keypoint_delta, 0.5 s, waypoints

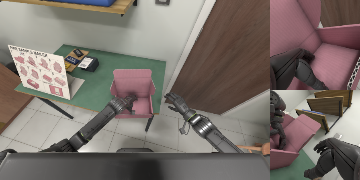R 189 534 275, -38 70 61, -37 -72 59, 60, tips 13 3 104, 18 76 106, 4 75 105, -10 76 102, -23 77 91. L -9 643 305, 17 98 -3, -38 4 -92, 81, tips 13 11 103, 18 -89 104, 3 -90 105, -11 -90 102, -23 -87 86. Base. Head 0 56. Camera 1439, 0 83 56, 100 0 0

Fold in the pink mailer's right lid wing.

R498500500505504498502498504t500500500i500500500m500500500r499500500l500499500 L501500573502501500501501501t500500500i500500500m500500500r500500500l500499501 B500500500
